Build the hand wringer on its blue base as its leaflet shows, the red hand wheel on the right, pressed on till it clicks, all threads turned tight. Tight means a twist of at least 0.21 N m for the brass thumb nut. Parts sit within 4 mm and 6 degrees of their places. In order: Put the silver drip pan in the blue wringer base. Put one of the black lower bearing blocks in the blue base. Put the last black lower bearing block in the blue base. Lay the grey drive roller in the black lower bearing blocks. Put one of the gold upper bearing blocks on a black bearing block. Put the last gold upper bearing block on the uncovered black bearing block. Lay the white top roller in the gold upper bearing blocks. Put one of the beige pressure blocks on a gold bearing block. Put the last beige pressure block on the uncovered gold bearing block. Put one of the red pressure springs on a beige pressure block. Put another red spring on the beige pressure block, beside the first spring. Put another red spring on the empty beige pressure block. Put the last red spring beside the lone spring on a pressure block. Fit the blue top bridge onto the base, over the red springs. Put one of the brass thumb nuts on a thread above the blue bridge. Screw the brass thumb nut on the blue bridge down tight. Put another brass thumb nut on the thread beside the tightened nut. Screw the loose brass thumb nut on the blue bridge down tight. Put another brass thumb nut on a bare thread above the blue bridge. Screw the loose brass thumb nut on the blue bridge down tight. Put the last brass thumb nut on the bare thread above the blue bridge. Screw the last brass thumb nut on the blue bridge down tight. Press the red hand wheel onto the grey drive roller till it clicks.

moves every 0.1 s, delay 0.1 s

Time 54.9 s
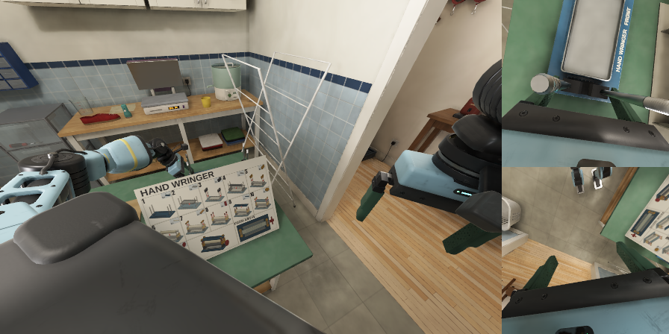C539 R564564285500600500411500546110e622543248 L433640398547586517535499406093e394565317 E527540

L478475491502501494500
L467477486501501496500
L457484482500500499500
L452493479499500502500
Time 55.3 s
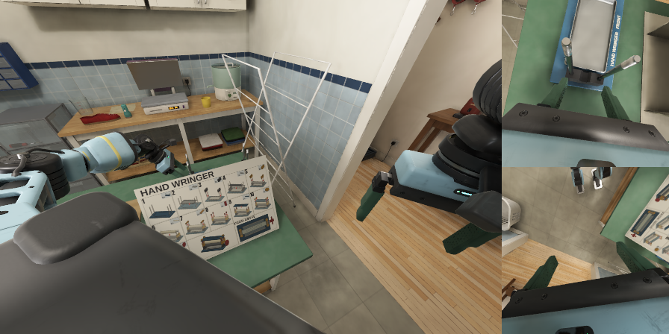C539 R564564285500600500411500546110e622543248 L425631394554582519534499406056e386561311 E527540

L450501479498500505500
L450505479497500507500
L450507477497500507500
L450508475497499508500
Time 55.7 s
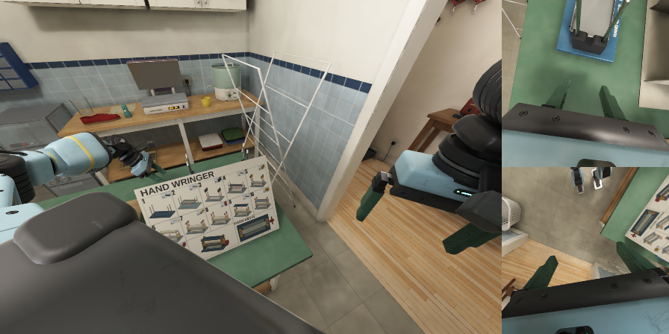C539 R564564285500600500411500546110e622543248 L404630385548586517535499406055e378556303 E527540

L451507473497499508500
L453506472497500507500
L453505471497500507500
L454504470497499507500
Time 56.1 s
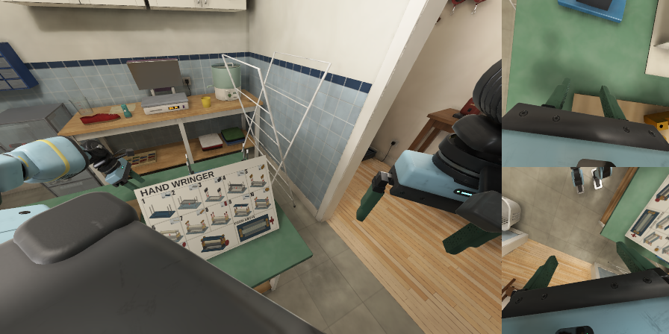C539 R564564285500600500411500546110e622543248 L380634373537592514535500406055e372551295 E527540

L455503468497499506500
L456503467497500506500e492490483
L457502466498500506500e492490483
L458501466498499506500e492491483
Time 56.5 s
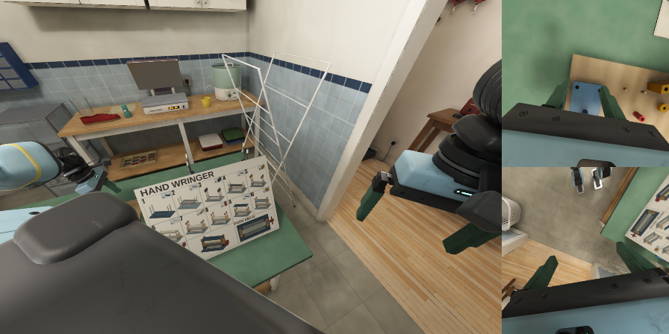C539 R564564285500600500411500546110e622543248 L363635361529595510536499407055e370547290 E527540

L457501464497499506500
L458500465498499506500
L458502463497500506500
L459500464498500505500
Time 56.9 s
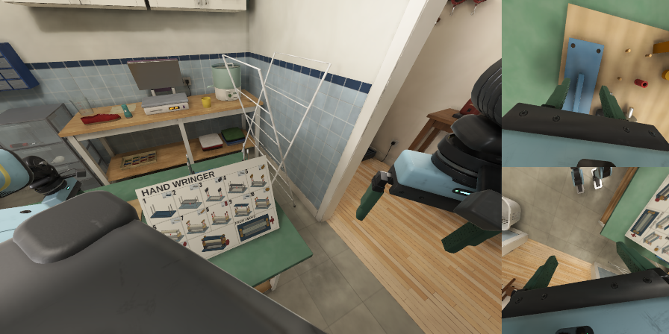C539 R564565286500600500411500545110e623544248 L345636347520598508538500407055e367544284 E527540

L459499463498499505500
L459500463498499506500
L459501463497499506500
L460502464497499506500
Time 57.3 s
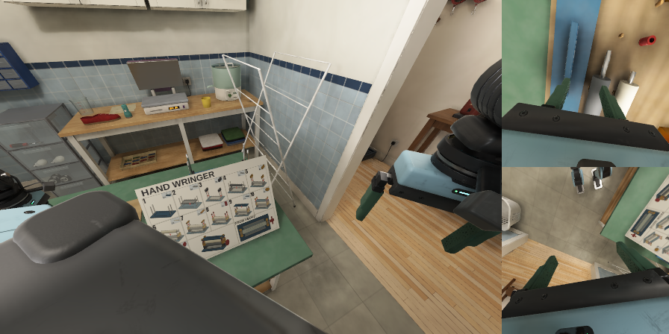C539 R564565286500600500411500546110e622544248 L327636331512599505538500408055e365542279 E527540

L462503466497500506500
L466503469498500506500
L475504478498500505500
L484505486498499504500
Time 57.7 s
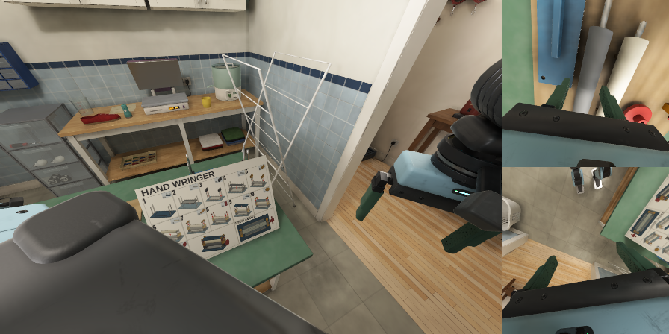C539 R564565286500600500411500546110e623544248 L311638316504600502539500408055e365544278 E527540

L492504494
hold
hold
hold
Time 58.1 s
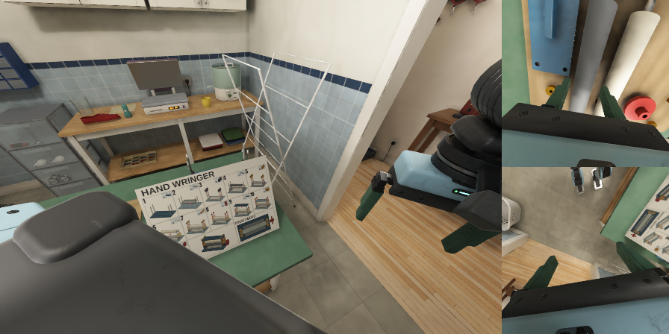C539 R564565286500600500411500546110e622544248 L307639312501600500540500408055e365547279 E527540

hold
L501508502501500501500
L503515503
L503518503501501500500
L501515502
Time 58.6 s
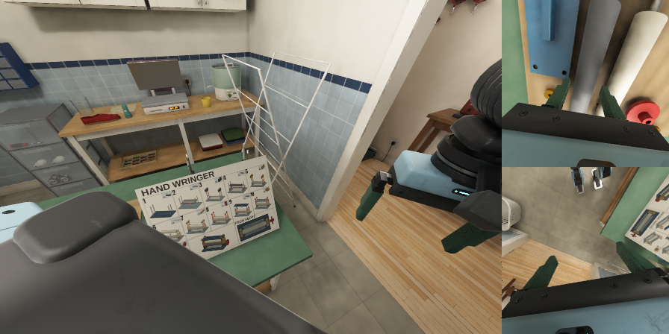C539 R564565286500600500411500546110e622544248 L307643313500600501540501408055e365548280 E527540

L499512502e508513521
L499512501
L500513500
L500508501
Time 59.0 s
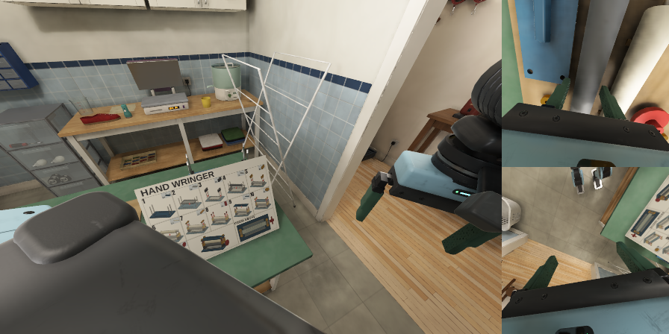C539 R564564285500600500411500546110e622544248 L307649313500600501539501408055e368553287 E527540

hold
hold
L500500500500500500476
hold
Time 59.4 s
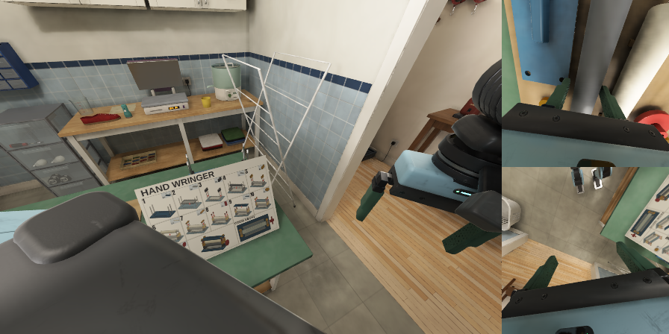C539 R564564285500600500411500546110e622543248 L307650313500600501539501408052e370556289 E527540

hold
hold
hold
L499495502
L499488502
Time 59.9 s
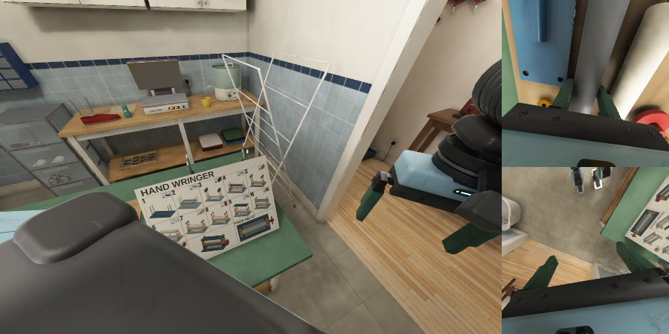C539 R564564285500600500411500546110e622544248 L307651312501600500539500408043e370556290 E527540

L499476500
L500464498
L499457499
L500459500
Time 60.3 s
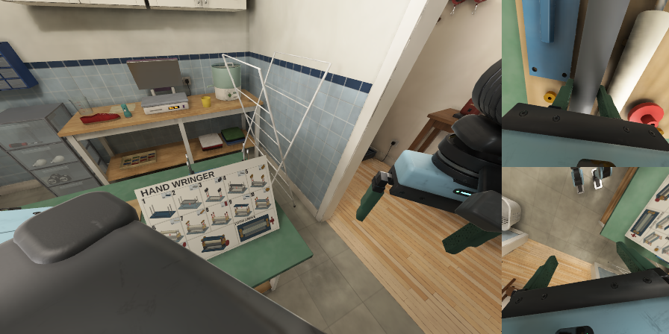C539 R564564285500600500411500546110e623543247 L308642313500600501539501408043e367546282 E527540

L500469501
L500479501
L501487500
hold
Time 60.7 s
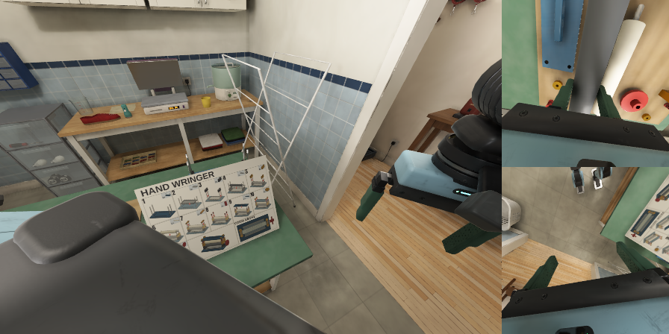C539 R564564285500600500411500546110e622543248 L307629313500600501539501408043e366537277 E527540

L500497500
hold
hold
B502498500
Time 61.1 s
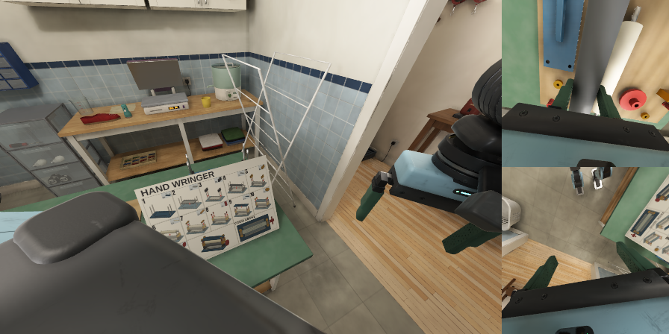C539 R564564285500600500411500546110e623543248 L307628313500600501539501408043e366536277 E527540

B508494500
B516489500
B524483500
B532478499
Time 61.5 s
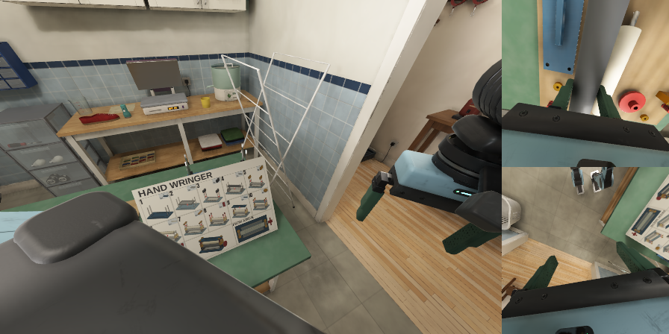C539 R564564285500600500411500546110e625544249 L308628313500600501539501408043e368536279 E527540

B538473499
B543470500
B547467500
B550465499
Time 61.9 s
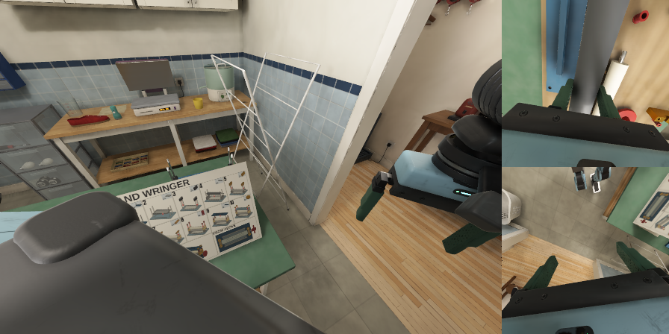C539 R564564285500600500411500546110e623543248 L307628313500600501539501408043e366536277 E527540

L501497500 B551463499
B551463500
B550464500
B548467499
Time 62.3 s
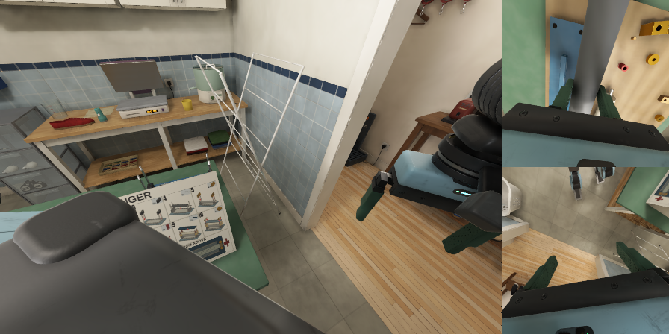C539 R564564285500600500411500546110e622543247 L307628313500600501539501408043e365536277 E527540

B544469499
B540472500
B534476500
B527481500
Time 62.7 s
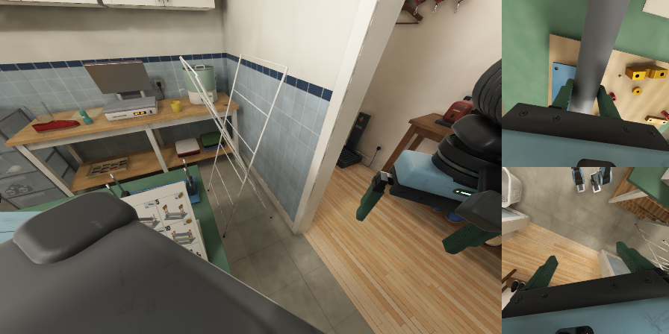C539 R564564285500600500411500546110e624543248 L307628313500600501539501408043e367536278 E527540

B519486500
B511492500
hold
hold
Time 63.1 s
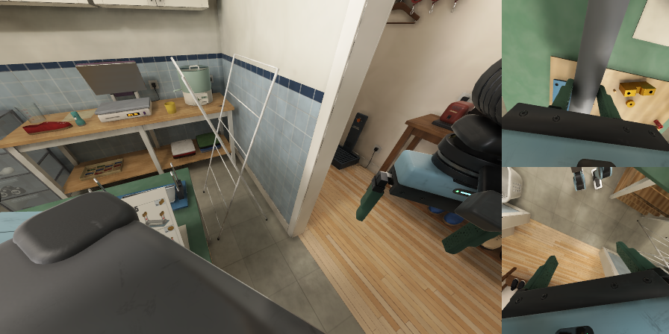C539 R564564285500600500411500545110e622543247 L307628313500600501539501408043e365536276 E527540

L508494503 B500500500
L520487509500499500500
L534479516
L543476520
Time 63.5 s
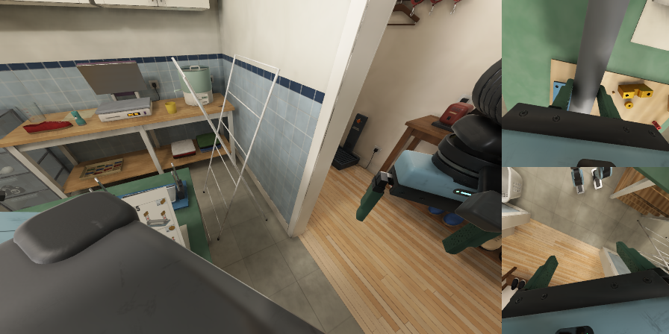C539 R564564285500600500411500546110e623543248 L312626315500600501539501408043e367531276 E527540

L546475522501501499500
L546476522
L547476524500501499500
L548477526500501500500
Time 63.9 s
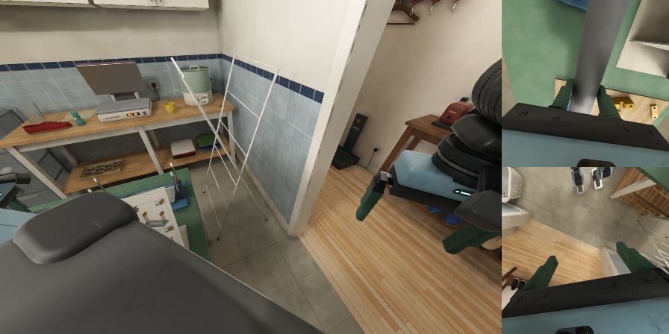C539 R564564285500600500411500546110e623543248 L330616324500600501539501408043e371516275 E527540

L547479528500501500500
L546481529
L545483531500501499500
L544484533
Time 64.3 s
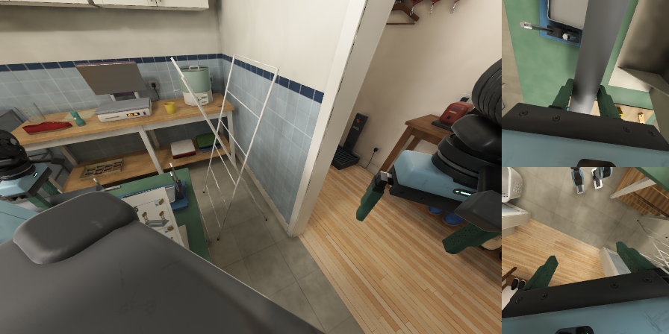C539 R564564285500600500411500546110e622543248 L350608335500600501538501407043e377506279 E527540

L543486536
L542488537
L542490539500501500500
L541492540
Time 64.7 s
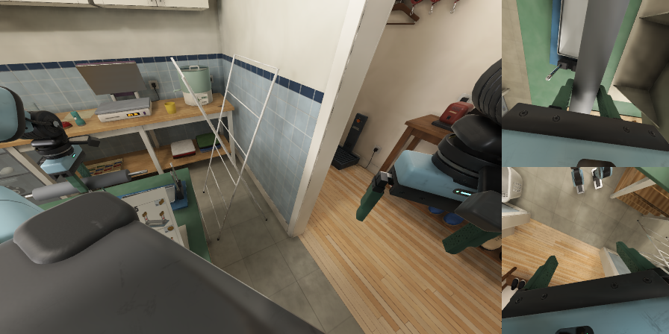C539 R564564285500600500411500546110e622543248 L368603350500600500537500407043e382504287 E527540

L539501539
L536513535501501500500e513516532
L526532524e509522529
L514545514e504528525
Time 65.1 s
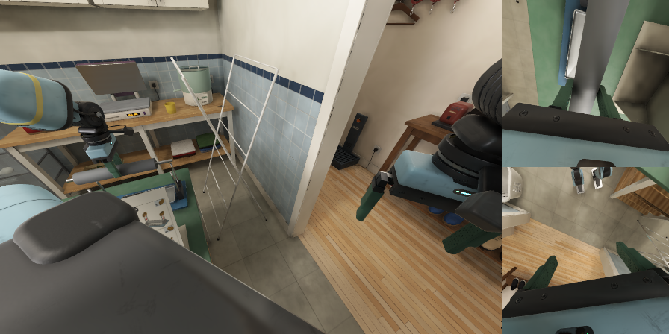C539 R564564285500600500411500546110e622543248 L385604366500600500536500407043e388509300 E527540

L505550505501501499500e499531519
L501547501e498529514
L500536499e499522511
L500522500
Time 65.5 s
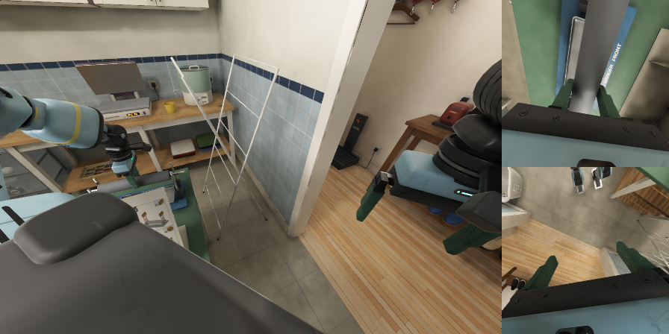C539 R564564285500600500411500546110e622543247 L389627369500600500536500407043e389523310 E527540

L500509500500501500500
hold
hold
hold
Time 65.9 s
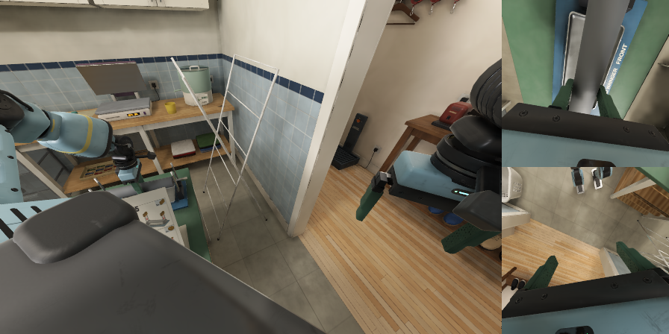C539 R564565285500600500411500546110e623544248 L389632370500600500535500406043e389526311 E527540

hold
L501505499
L501511499500499500500
L500515498
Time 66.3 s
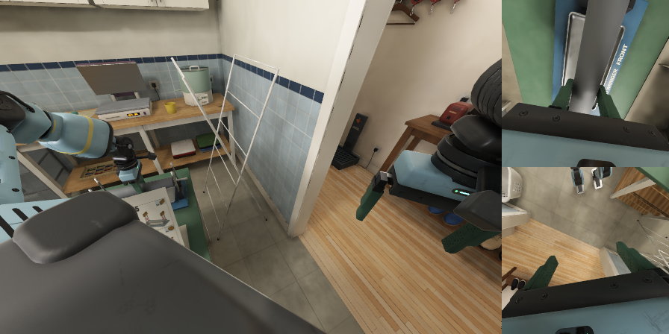C539 R564565286500600500411500546110e623544248 L389634370500600500535500406043e389527312 E527540

L500513500501500499500
L500512500
L500510500
L501508500
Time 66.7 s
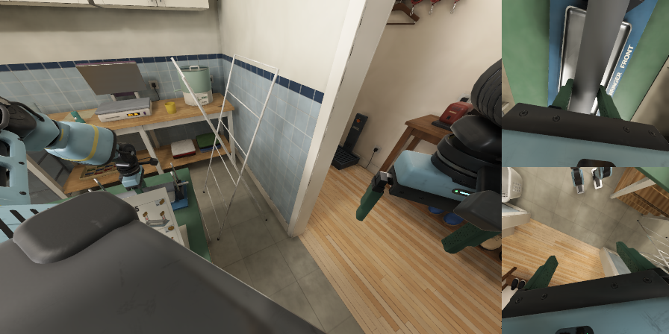C539 R564565285500600500411500546110e623544248 L389641369501600501536500407043e389532313 E527540

L501506500
L500503500
hold
hold
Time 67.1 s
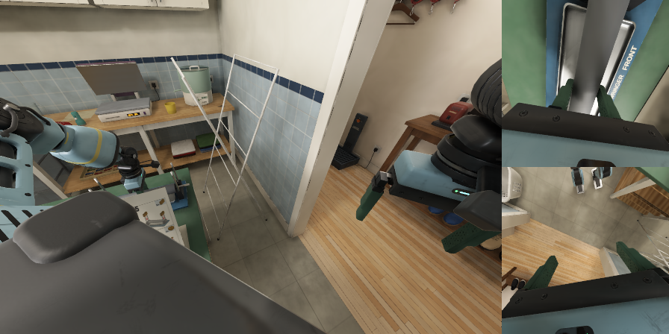C539 R564565286500600500411500546110e622544248 L389643370501600501536500407043e389534314 E527540

hold
L500501499500500500512
L499501499
hold
hold
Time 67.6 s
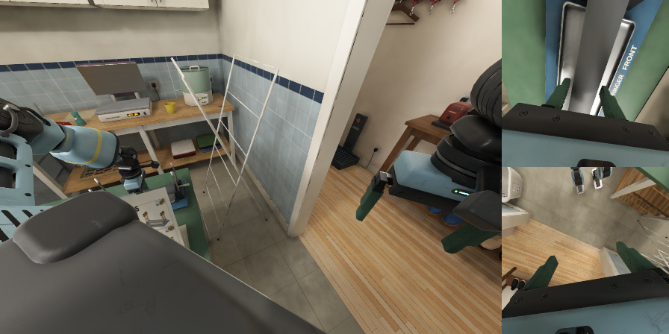C539 R564565286500600500411500546110e622544248 L388643369501600501536500407055e389534314 E527540

hold
hold
hold
L499488499499500501500
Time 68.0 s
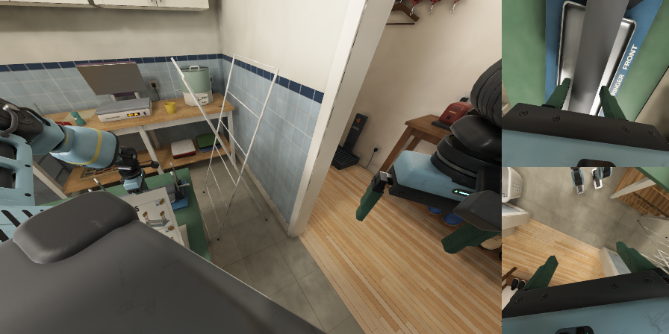C539 R564565286500600500411500546110e622544248 L388643369501600501536500407055e389534314 E527540

L497475498
L496461497500501501500
L493453494500502501500
L488447491500502501500
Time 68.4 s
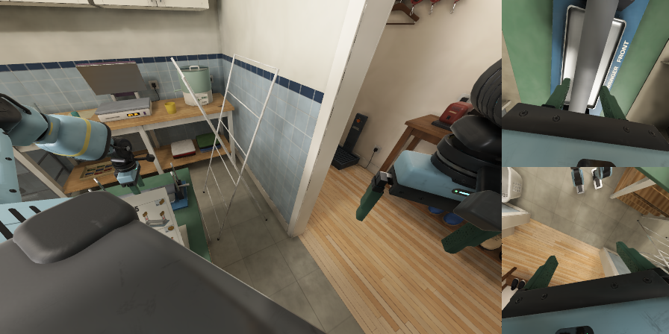C539 R564565285500600500411500546110e622544248 L387631368500600500535501406055e388527311 E527540

L483448486499502500539e496464475
L476456479499503499500
L468464473500504497500
L462477468501503495500
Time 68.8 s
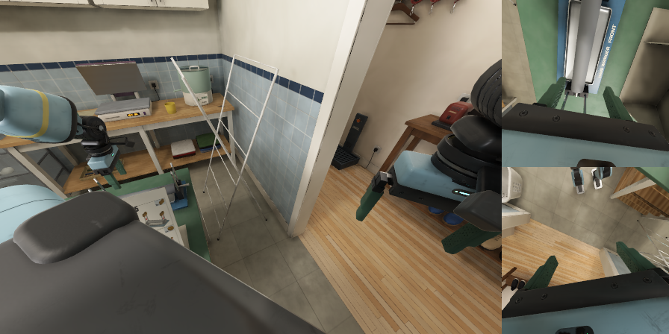C539 R564565285500600500411500546110e622544248 L377609360501600501530501405085e383510295 E527540

L459490465501503494500
L459502463501503494500
L460508464501503494500
L461512463501501493500
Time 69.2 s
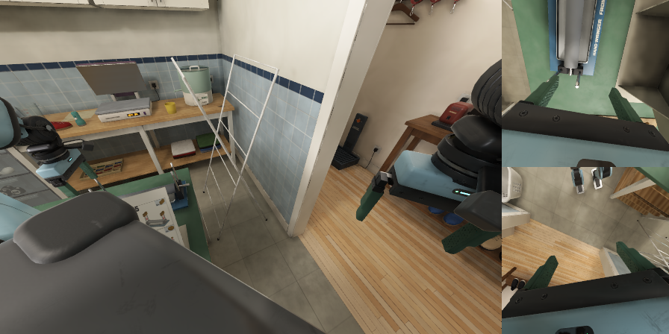C539 R564565285500600500411500546110e622544248 L362607347509600503526501403094e377510284 E527540

L462513462501500493500
L464515460501499493500
L465516459501498493500
L468517458502496493500
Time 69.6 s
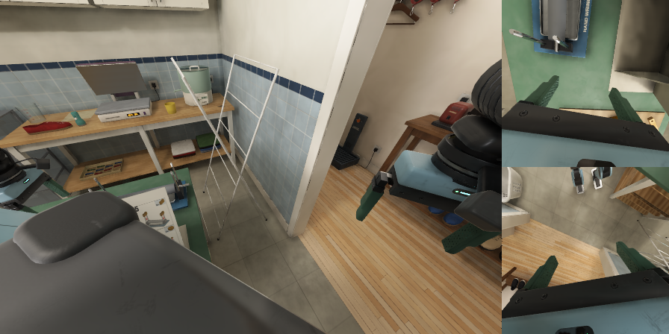C539 R564565285500600500411500546110e622544248 L345613330519598505526500404094e371515274 E527540

L471517457502494493500
L474518455502492493500
L476519454502491493500
L478520453503489493500
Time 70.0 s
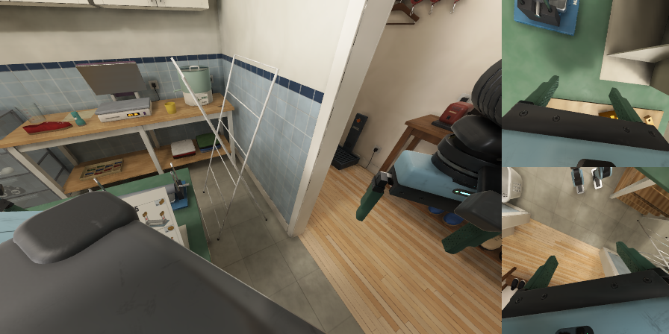C539 R564565285500600500411500546110e622544248 L333621312529595511535500406094e366523266 E527540

L480521453503488493500
L482522453503487493500
L484522453503487493500
L485521456503488494500
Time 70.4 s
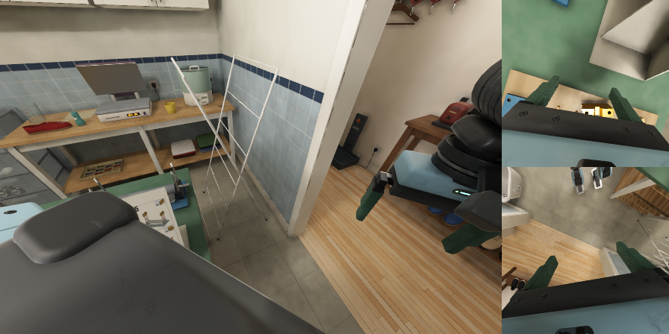C539 R564565285500600500411500546110e622544248 L323631290537590524554500416094e362537253 E527540

L486520460503489495500
L489517470502492497500
L493513480501495498500
L497507490
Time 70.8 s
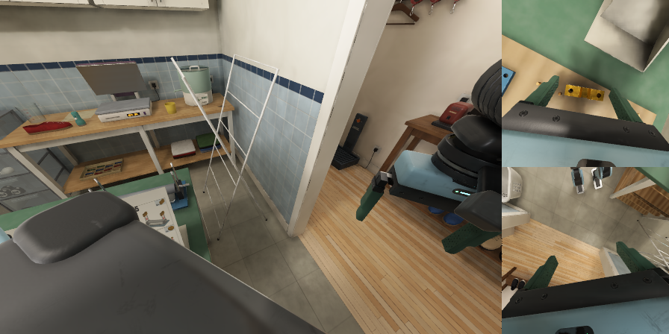C539 R564564285500600500411500546110e622544248 L318638276538587532564500423094e361550244 E527540

L499503496500499500500
hold
hold
hold
L499508501
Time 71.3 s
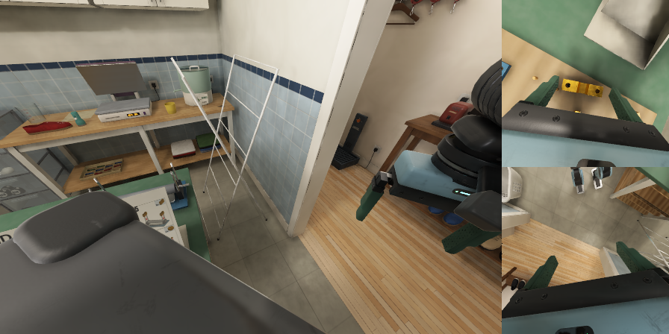C539 R564564285500600500411500546110e622544248 L318639275538587532565500424094e362551243 E527540

L498516501501500500500
L498519501
L499516500
L500509500
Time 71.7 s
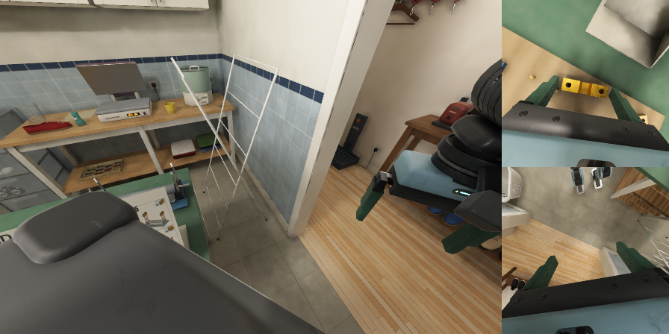C539 R564564285500600500411500546110e622544248 L317644275538586533565501424094e362559242 E527540

L501503500
hold
L500500500
hold
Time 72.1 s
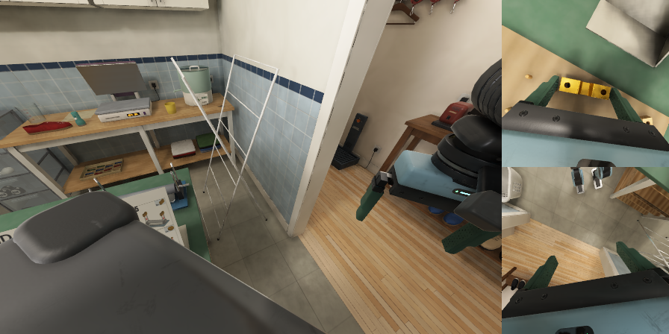C539 R564564285500600500411500546110e622544248 L317646275538586533565501424094e363562242 E527540

L500500500500500500475
L500500500
hold
hold
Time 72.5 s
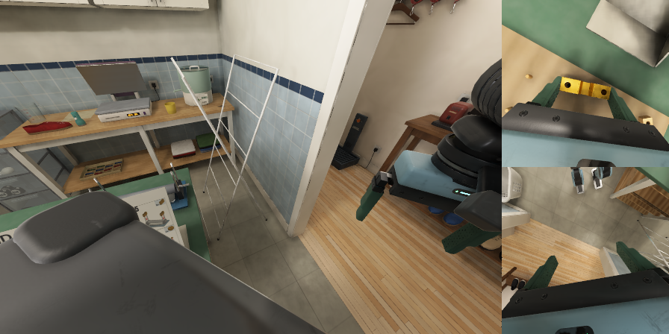C539 R564564285500600500411500546110e622544248 L317646275538586533565501424082e363562242 E527540

L500496500
L500490500e500493493
L500482500e500488489
L500476499e500484487
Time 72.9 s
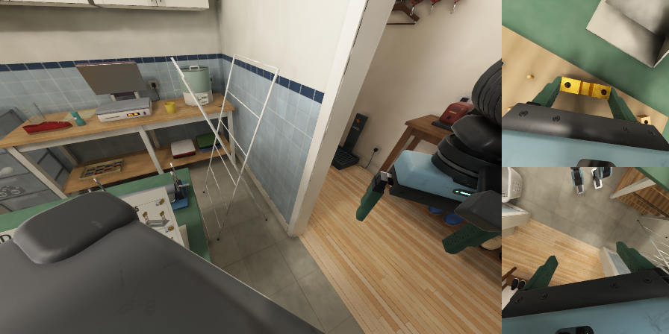C539 R564564285500600500411500546110e623543247 L317644275538587533565501424082e363560241 E527540

L499474499e500484489
L499480500
L500488500
hold
